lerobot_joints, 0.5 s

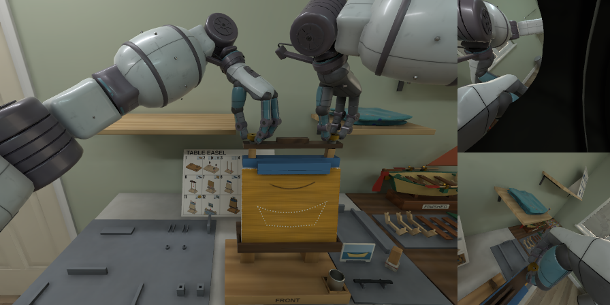R joints 151 41 -99 96 78 -114 107, 760 -260 1255, 1 -2 -100, 46 -89 2, 21, tips 22 37 153, 34 77 155, 9 80 155. L joints 130 15 -70 63 123 -99 -62, 757 -60 1251, 2 0 -100, 53 85 1, 22, tips 21 -36 153, 33 -79 155, 9 -77 155. Torso joints 397. Base. Head 0 20. Camera 243 0 1388, 94 0 -34, 0 -100 0
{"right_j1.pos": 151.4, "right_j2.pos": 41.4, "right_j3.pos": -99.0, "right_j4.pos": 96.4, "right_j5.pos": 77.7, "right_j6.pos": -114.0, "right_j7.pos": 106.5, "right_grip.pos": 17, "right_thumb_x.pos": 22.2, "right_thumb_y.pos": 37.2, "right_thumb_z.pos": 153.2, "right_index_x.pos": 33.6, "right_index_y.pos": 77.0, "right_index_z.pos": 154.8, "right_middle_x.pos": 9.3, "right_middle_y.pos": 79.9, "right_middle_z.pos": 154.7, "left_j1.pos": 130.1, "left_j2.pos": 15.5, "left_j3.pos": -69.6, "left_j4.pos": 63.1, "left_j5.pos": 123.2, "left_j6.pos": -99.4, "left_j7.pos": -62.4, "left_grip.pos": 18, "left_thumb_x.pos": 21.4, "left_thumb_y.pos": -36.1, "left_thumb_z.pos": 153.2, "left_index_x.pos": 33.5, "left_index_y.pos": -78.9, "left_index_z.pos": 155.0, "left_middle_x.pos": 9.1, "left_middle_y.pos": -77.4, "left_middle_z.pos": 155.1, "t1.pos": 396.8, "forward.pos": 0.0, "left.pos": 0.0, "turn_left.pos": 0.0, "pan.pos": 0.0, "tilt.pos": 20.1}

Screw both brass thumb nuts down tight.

{"right_j1.pos": 149.1, "right_j2.pos": 52.8, "right_j3.pos": -93.3, "right_j4.pos": 103.5, "right_j5.pos": 78.1, "right_j6.pos": -88.2, "right_j7.pos": 61.1, "right_grip.pos": 27, "right_thumb_x.pos": 21.3, "right_thumb_y.pos": 30.5, "right_thumb_z.pos": 152.8, "right_index_x.pos": 33.4, "right_index_y.pos": 84.7, "right_index_z.pos": 154.5, "right_middle_x.pos": 9.2, "right_middle_y.pos": 86.5, "right_middle_z.pos": 154.5, "left_j1.pos": 134.6, "left_j2.pos": 27.3, "left_j3.pos": -77.4, "left_j4.pos": 84.8, "left_j5.pos": 107.3, "left_j6.pos": -73.1, "left_j7.pos": -11.2, "left_grip.pos": 27, "left_thumb_x.pos": 21.9, "left_thumb_y.pos": -30.6, "left_thumb_z.pos": 153.3, "left_index_x.pos": 33.5, "left_index_y.pos": -86.0, "left_index_z.pos": 155.1, "left_middle_x.pos": 9.2, "left_middle_y.pos": -85.3, "left_middle_z.pos": 154.5, "t1.pos": 397.0, "forward.pos": 0.0, "left.pos": 0.0, "turn_left.pos": 0.0, "pan.pos": -0.1, "tilt.pos": 20.1}
